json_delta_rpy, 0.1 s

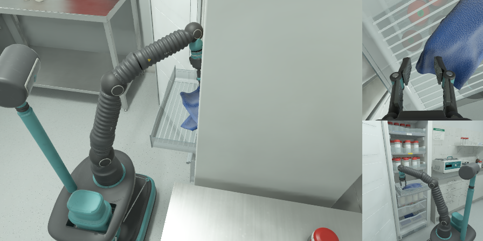R 336 -461 908, -12 -28 -95, -91 41 0, 42. Camera -623 -534 1659, 67 13 -73, 19 -98 0

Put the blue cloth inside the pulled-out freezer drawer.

{"arm": {"position": {"x": -1.6, "y": 7.1, "z": 12.4}, "rotation": {"roll": -0.4, "pitch": 0.2, "yaw": 0.7}, "grip": 0.48}}
